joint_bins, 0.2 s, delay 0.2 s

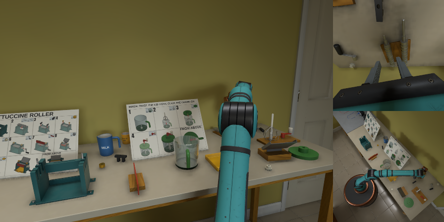R joints 53 27 64 11 69 -47, 660 -728 113, 35 -17 -92, 16 98 -12, 43. Base. Camera -181 274 472, 84 -49 -23, -51 -86 -3

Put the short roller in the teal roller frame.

128 135 119 132 135 129 100 128 128 128
